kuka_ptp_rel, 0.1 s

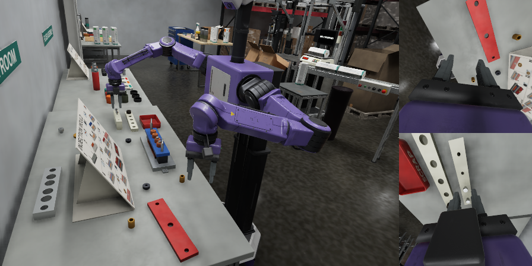R joints 117 52 44 82 -46 -83 -46, 561 -380 102, 1 0 -100, 100 0 1, 28. L joints 150 98 41 112 -47 -128 -56, 401 469 180, 0 0 -100, 88 -48 0, 54. Torso joints 780. Base. Camera 677 1049 635, -37 -82 -44, -93 37 8

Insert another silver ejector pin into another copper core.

R: PTP_REL {A1 -0.79, A2 -0.18, A3 -0.03, A4 -0.25, A5 -0.43, A6 0.88, A7 -0.36}
L: PTP_REL {A1 0.00, A2 -0.06, A3 -0.04, A4 -0.03, A5 -0.01, A6 0.06, A7 -0.03}
